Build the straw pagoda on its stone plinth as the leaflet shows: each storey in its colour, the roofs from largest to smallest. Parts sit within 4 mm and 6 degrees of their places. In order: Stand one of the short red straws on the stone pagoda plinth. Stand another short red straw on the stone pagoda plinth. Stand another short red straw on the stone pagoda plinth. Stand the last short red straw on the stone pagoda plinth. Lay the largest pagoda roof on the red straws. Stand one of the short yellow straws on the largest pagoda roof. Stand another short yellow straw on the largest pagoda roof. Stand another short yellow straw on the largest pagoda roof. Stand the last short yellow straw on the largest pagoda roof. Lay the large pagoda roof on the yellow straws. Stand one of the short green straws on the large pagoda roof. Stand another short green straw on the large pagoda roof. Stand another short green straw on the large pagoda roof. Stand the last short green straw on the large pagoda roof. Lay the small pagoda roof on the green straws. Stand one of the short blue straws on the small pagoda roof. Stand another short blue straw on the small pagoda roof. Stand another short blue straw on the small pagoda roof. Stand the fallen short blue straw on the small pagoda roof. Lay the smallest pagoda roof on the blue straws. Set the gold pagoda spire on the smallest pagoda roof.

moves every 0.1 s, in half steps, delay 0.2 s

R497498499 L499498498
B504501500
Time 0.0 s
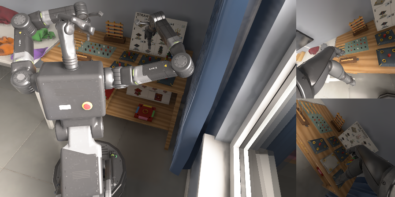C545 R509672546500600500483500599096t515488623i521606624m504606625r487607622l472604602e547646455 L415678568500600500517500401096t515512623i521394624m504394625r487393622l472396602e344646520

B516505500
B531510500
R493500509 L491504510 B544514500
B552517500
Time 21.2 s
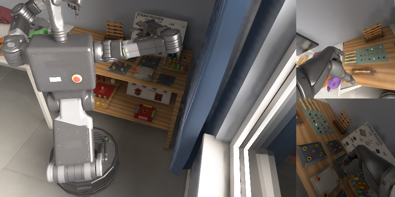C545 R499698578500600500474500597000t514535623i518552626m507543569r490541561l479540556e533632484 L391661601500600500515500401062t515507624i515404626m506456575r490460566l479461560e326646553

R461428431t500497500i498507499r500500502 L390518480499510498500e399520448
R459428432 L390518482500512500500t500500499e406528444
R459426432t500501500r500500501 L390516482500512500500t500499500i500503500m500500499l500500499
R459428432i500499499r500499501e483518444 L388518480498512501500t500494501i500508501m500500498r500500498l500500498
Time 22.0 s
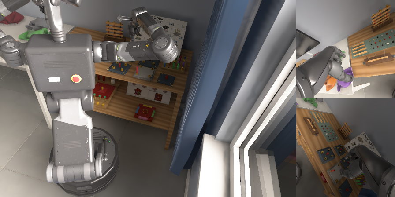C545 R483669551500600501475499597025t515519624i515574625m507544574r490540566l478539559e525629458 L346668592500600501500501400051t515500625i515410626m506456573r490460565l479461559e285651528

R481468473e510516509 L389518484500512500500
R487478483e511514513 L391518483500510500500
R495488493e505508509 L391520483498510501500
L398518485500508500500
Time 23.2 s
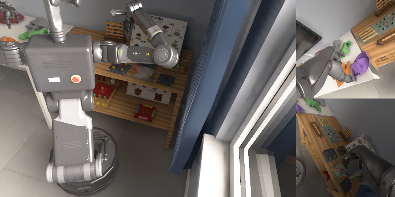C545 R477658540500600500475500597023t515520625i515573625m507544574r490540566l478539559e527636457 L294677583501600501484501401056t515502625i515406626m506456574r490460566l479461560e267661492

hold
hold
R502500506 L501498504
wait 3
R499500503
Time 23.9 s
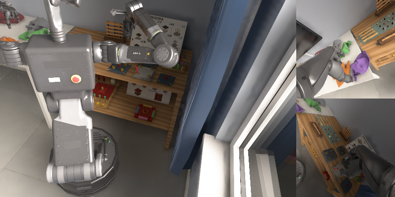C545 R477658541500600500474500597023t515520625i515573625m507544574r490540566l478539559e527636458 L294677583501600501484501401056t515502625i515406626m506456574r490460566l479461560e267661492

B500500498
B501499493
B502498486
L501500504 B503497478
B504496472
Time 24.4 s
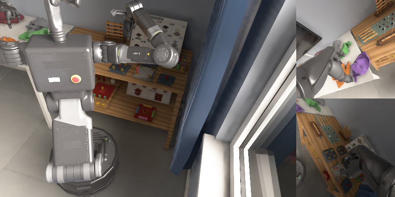C545 R478658540500600500476500597023t515520625i515573625m507544574r490540566l478539559e527636457 L295677585501600501483501402056t515502625i515406626m506456574r490460566l479461560e267661494

B505495465
B505495459
B506494453
B506493448
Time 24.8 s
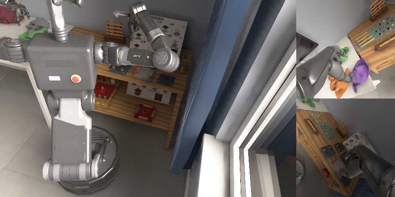C545 R485658535500600500484500599023t515520625i515573625m507544574r490540566l478539559e526636449 L307677596501600501474501403056t515502625i515406626m506456574r490460566l479461560e270661506

B507492442
B508492437
B509491432
B509490428
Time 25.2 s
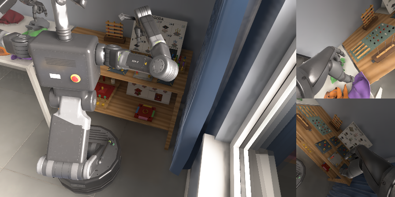C545 R496658524501600500500500600023t515520625i515573625m507544574r490540566l478539559e523636434 L330677613501600501459501409056t515502625i515406626m506456574r490460566l479461560e279661529

B509489423
B510489420
B510489418
B510488416
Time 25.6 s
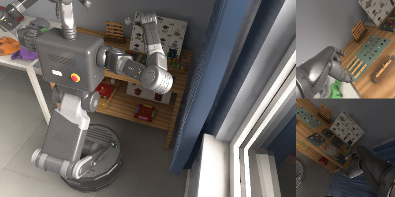C545 R508658508501600500522500598023t515520625i515573625m507544574r490540566l478539559e516636414 L365677630501600500440501420056t515502625i515406626m506456574r490460566l479461560e296661558

B510488414
B511488413
B511488412
B511488412
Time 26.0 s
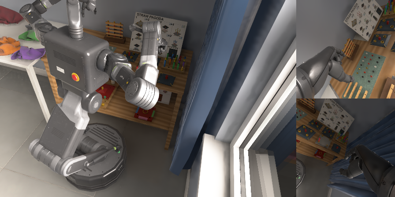C545 R517658486501600500545500589023t515520625i515573625m507544574r490540566l478539559e501636393 L408677639501600500422501437056t515502625i515406626m506456574r490460566l479461560e324661586

B510488413
B510488414
B510488415
B510489418
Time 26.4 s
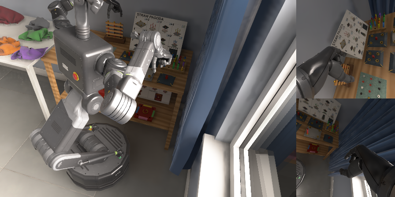C545 R520658462500600500566500575023t515520625i515573625m507544574r490540566l478539559e482636376 L454677638501600500409501459056t515502625i515406626m506456574r490460566l479461560e359661608

B510489422
B510489424
B509490429
B508491431
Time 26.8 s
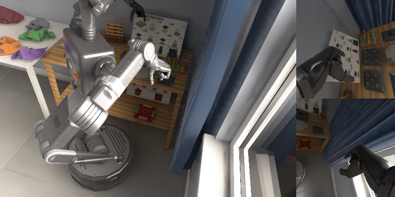C545 R518658439500600500582500557023t515520625i515573625m507544574r490540566l478539559e459636365 L496677626501600500402501482056t515502625i515406626m506456574r490460566l479461560e397661620

B507492437
B507492442
B507493448
B506494454
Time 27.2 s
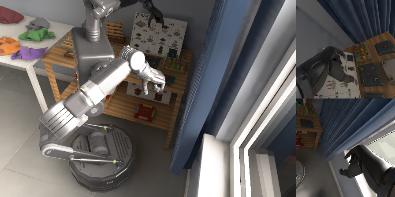C545 R512658421500600500592500540023t515520625i515573625m507544574r490540566l478539559e439636360 L526677609501600500400501501056t515502625i515406626m506456574r490460566l479461560e429661622

B505495459
B504495466
B504496472
B503497479
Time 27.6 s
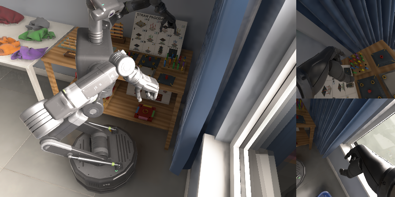C545 R506658410500600500596500527023t515520625i515573625m507544574r490540566l478539559e425636359 L545677594501600500401501514056t515502625i515406626m506456574r490460566l479461560e452661620

B502499486
B501499493
L501500502
hold
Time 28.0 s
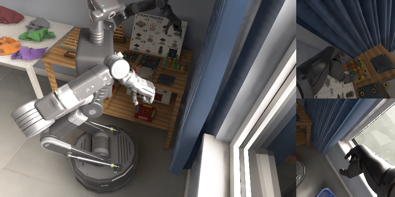C545 R503659405500600500598500522023t515520625i515573625m507544574r490540566l478539559e418636359 L553677587501600500402501520056t515502625i515406626m506456574r490460566l479461560e462661618

hold
hold
L512510508
L522524518
L535542530
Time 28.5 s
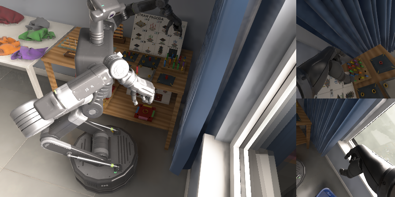C545 R503658405500600500598500522023t515520625i515573625m507544574r490540566l478539559e418636359 L553677587501600499402501520056t515502625i515406626m506456574r490460566l479461560e463661617

L545554539
L551566545500502500500
L555572550
L555576550
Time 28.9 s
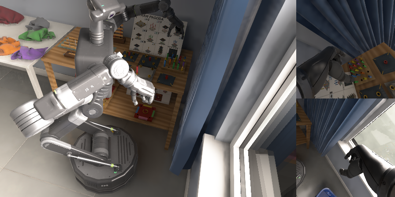C545 R503658405500600500598500522023t515520625i515573625m507544574r490540566l478539559e418636359 L559684592501600499402501520056t515502625i515406626m506456574r490460566l479461560e465663617

L554578548
L552580547502502499500
L549582546
L545586541
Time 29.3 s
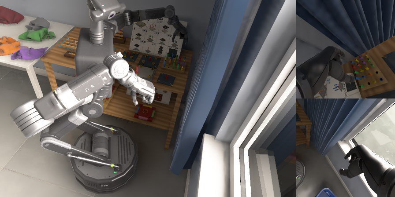C545 R503658405500600500598500522023t515520625i515573625m507544574r490540566l478539559e418636359 L570700603500600499402501521056t515502625i515406626m506456574r490460566l479461560e471668614

L541590536e542524476
L530592527503500501500
L519586516
L508578505
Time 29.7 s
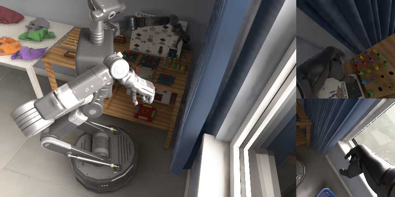C545 R503658405500600500598500522023t515520625i515573625m507544574r490540566l478539559e418636359 L579719611500600499402500522056t515502625i515406626m506456574r490460566l479461560e480674609

L503564501
L500546500
L500528500
L500514500
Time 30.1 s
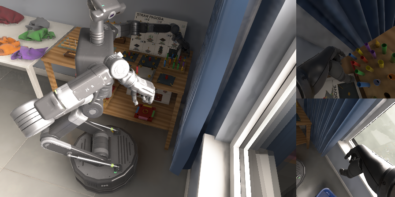C545 R503658405500600500598500522023t515520625i515573625m507544574r490540566l478539559e418636359 L581735614499600500402499522056t515502625i515406626m506456574r490460566l479461560e484681605

hold
hold
L502498499500502500500
hold
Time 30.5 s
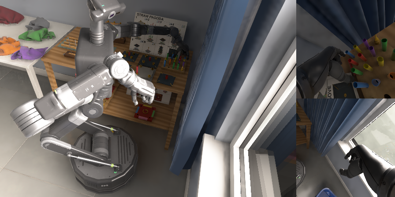C545 R503658405500600500598500522023t515520625i515573625m507544574r490540566l478539559e418636359 L581739614500600500402500522056t515502625i515406626m506456574r490460566l479461560e484682605

hold
L500510500499498498500
L500524500499498496500
L500532500
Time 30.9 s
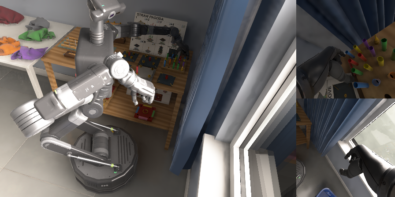C545 R503658405500600500598500522023t515520625i515573625m507544574r490540566l478539559e418636359 L581739614500600500403500523056t515502625i515406626m506456574r490460566l479461560e484682604

L502528499
L500524500
L500516500
L500508500
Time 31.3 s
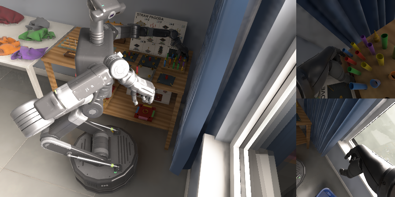C545 R503658405500600500598500522023t515520625i515573625m507544574r490540566l478539559e418636359 L582745614501600500402501522056t515502625i515406626m506456574r490460566l479461560e484685603

hold
hold
hold
hold
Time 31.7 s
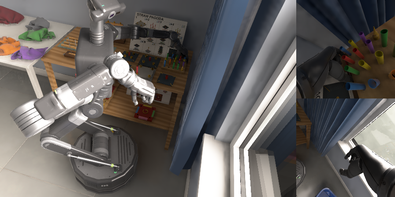C545 R503658405500600500598500522023t515520625i515573625m507544574r490540566l478539559e418636359 L581747614501600500402501522055t515501625i515406626m506456574r490460566l479461560e484686603

Lt500498500i500502500
Lt500496500i500504500
hold
Lt500496500i500504500
Lt500496500i500504500
Lt500496500i500504500
Lt500496500i500504500
Lt499500500i500499500
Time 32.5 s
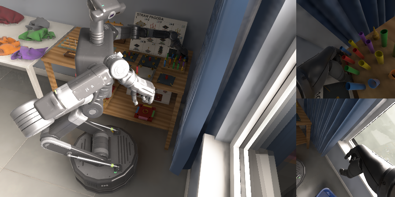C545 R503658405500600500598500522023t515520625i515573625m507544574r490540566l478539559e418636359 L581747614501600500402501522048t515497625i515411626m506456574r490460566l479461560e484686603

Lt500496500i500504500m500500499r500500499l500500499
Lt500493500i500507500m500500497r500500497l501500497
hold
L502494499t500492500i500507500m500500497r500500497l501499497
L502488499m500500497r500500497l500500498
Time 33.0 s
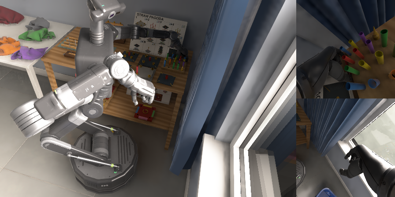C545 R503658405500600500598500522023t515520625i515573625m507544574r490540566l478539559e418636359 L581747614501600500402501522045t515495624i515413626m506456573r490460565l479461558e484686603

L500480500i501508500m500500497r500500497l500500498
L500474500t501493500m500500497r500500497l500500498
L500470500
L500470500i500507500m500500497r500499498l500499498
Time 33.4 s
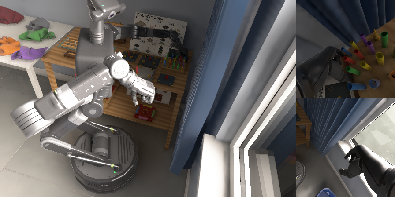C545 R503658405500600500598500522023t515520625i515573625m507544574r490540566l478539559e418636359 L582745614501600500402501522044t515494624i515414625m506456569r490460561l479461555e484685603

L500480500
hold
Lm500499498r500499499l500499499
hold
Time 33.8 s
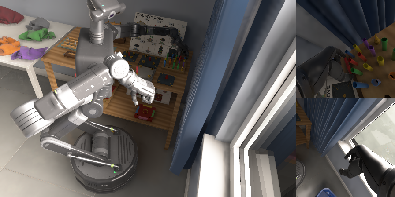C545 R503658405500600500598500522023t515520625i515573625m507544574r490540566l478539559e418636359 L581740614501600500402501522044t515494624i515414625m506456566r490460559l478460553e483683605

L502496499
L502482499r499499499
L500464500
L500444500
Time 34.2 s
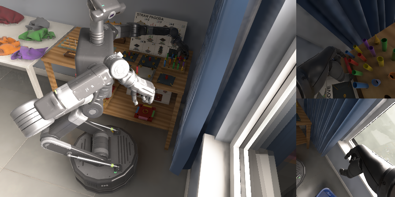C545 R503658405500600500598500522023t515520625i515573625m507544574r490540566l478539559e418636359 L581739614501600500402501522044t515494624i515414625m506455564r490459558l478459552e483683605

L497432497e491468516
L483432489e477466524
L466444479
L444460465
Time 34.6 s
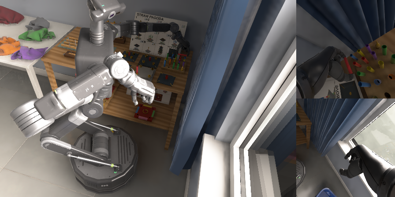C545 R503658405500600500598500522023t515520625i515573625m507544574r490540566l478539559e418636359 L581729614502600500402502522044t515494624i515414625m506455564r490458557l478459552e482679607

L425476454498502501500
L410490444
L407500441
L406510439500502500500
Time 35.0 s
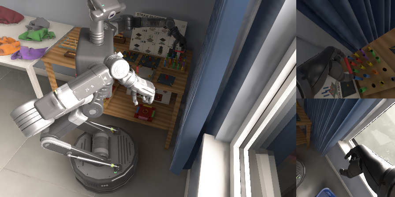C545 R503658405500600500598500522023t515520625i515573625m507544574r490540566l478539559e418636359 L571720607502600500403502522044t515494624i515414625m506455564r490458557l478459552e470674614

L409514440
L409518440498502501500
L409522440
L410526442499502503500
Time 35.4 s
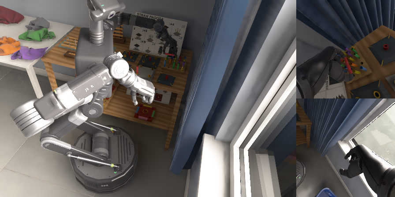C545 R503658405500600500598500522023t515520625i515573625m507544574r490540566l478539559e418636359 L551721595502600500403502523044t515494624i515414625m506455564r490458557l478459552e452669619

L410528442
L412530443498502501500
L415532444
L418534448500502500500
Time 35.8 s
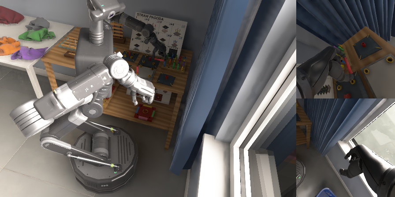C545 R503658405500600500598500522023t515520625i515573625m507544574r490540566l478539559e418636359 L532727582502600500403502524044t515494624i515414625m506455564r490458557l478459552e438662620

L428534452
L446536465
L463536476
L480532486
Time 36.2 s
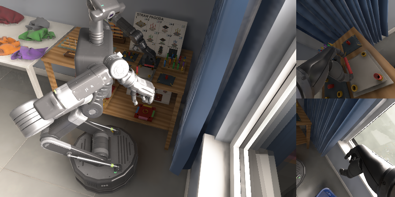C545 R503658405500600500598500522023t515520625i515573625m507544574r490540566l478539559e418636359 L514733571503600500403503525044t515494624i515414625m506455564r490458557l478459552e431656619

L493524494
L502514499t499493500i501507500
hold
L503500501
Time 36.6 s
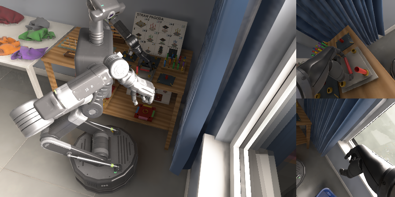C545 R503658405500600500598500522023t515520625i515573625m507544574r490540566l478539559e418636359 L509740568502600500403502525044t515494624i515414625m506455564r490458557l478459552e431657619

hold
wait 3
L503498501
hold
Lt501493500
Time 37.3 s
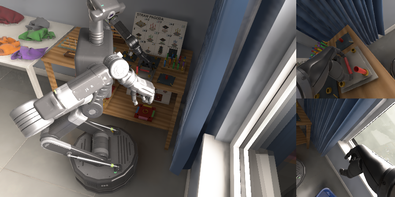C545 R503658405500600500598500522023t515520625i515573625m507544574r490540566l478539559e418636359 L509741568502600500403502525044t514494624i515414626m506455564r490458557l478459552e431657620

hold
hold
L503506501t501497500i500504500
L503510501t499500500i500500501
L502508499t499501500i500499500
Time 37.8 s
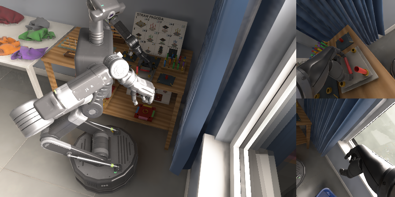C545 R503658405500600500598500522023t515520625i515573625m507544574r490540566l478539559e418636359 L509741568502600500403502525044t515494624i515414626m506455564r490458557l478459552e431657620

Lt499501500i500498500
Lt500502500
Lt500503500i500498500
Lt501507500i500495500m500501504r500501502l500500502
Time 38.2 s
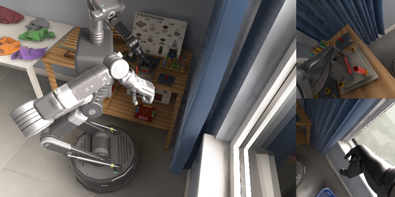C545 R503658405500600500598500522023t515520625i515573625m507544574r490540566l478539559e418636359 L509742568502600500403502525047t514495624i515412626m506455564r490458557l478459552e432658620

Lt501507500m500501507r500501504l500500503
Lt501506500m500501507l501502505
L503498501t501504500m500500506l500501503
L503490501t501500500r500500502
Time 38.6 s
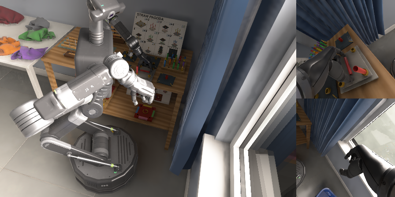C545 R503658405500600500598500522023t515520625i515573625m507544574r490540566l478539559e418636359 L509742568502600500403502525055t515502624i515407626m506456569r490459560l478459554e432658620

L502480499t500498500r500500502l500500502
L502466499t500497500m500500501
L500458500r500500502
L500470500r500500502l501500501
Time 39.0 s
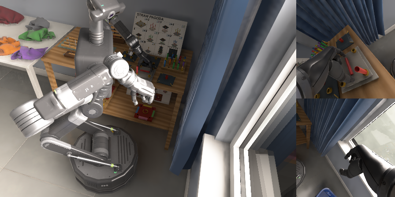C545 R503658405500600500598500522023t515520625i515573625m507544574r490540566l478539559e418636359 L509739568502600500403502525055t516502624i515407626m506456574r490459563l478460557e431657620

Lr500500502
hold
Lr500501501l500501501
L503500501499502503500t500497500i500502500
L504498500497512508500t500492500i500507500
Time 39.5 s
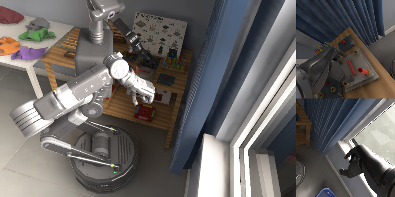C545 R503658405500600500598500522023t515520625i515573625m507544574r490540566l478539559e418636359 L509735568502600500403502525054t516501624i515407626m506457574r490459565l479460559e429654619

L504494500494522513500t500488500i500511500
L507492502492528514500t500488500i500511500l501500500
L509492501491532516500t500489500i500511500
L509494501491534516500t500490500i500511500
